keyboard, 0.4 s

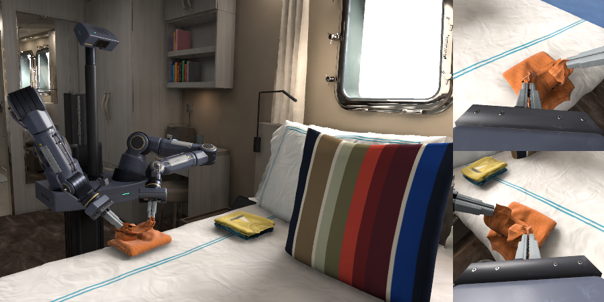R -377 468 1180, 74 67 -3, -4 0 -100, 3. L -281 468 1276, 10 66 -74, -99 0 -13, 3. Base. Camera 548, 1 15 99, 100 -3 0

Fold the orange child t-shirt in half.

R> d16 r6 s15 l3 x2 L> d17 r6 s16 k3 x3
